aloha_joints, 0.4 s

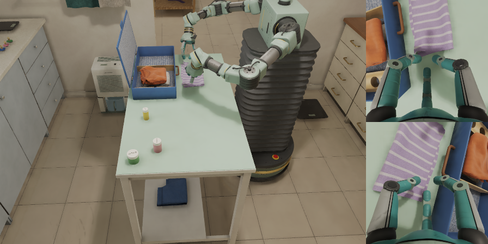R joints 67 43 -73 94 113 -68 68, 554 -110 915, 14 62 -78, 99 -14 7, 32, tips 0 -24 147, 21 12 147, -21 12 147. L joints 70 48 -73 96 120 -78 82, 533 159 934, 8 -55 -83, -96 -28 9, 26, tips 0 21 147, 18 -11 147, -18 -10 147. Torso joints 378. Base. Camera 650 1597 1855, -3 -75 -66, -100 5 -1
[1.228, 0.837, -1.270, 1.681, 2.095, -1.362, 1.428, 0.18, 0.000, 0.021, 0.147, 0.018, -0.011, 0.147, -0.018, -0.010, 0.147, 1.175, 0.745, -1.277, 1.632, 1.979, -1.194, 1.181, 0.22, 0.000, -0.024, 0.147, 0.021, 0.012, 0.147, -0.021, 0.012, 0.147, 0.378, 0.000, 0.000, 0.000]

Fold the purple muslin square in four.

[1.228, 0.837, -1.270, 1.681, 2.094, -1.362, 1.428, 0.19, 0.000, 0.022, 0.147, 0.019, -0.011, 0.146, -0.018, -0.010, 0.146, 1.181, 0.753, -1.287, 1.696, 1.946, -1.180, 1.242, 0.23, 0.000, -0.025, 0.147, 0.021, 0.013, 0.146, -0.021, 0.012, 0.147, 0.378, 0.000, 0.000, 0.000]
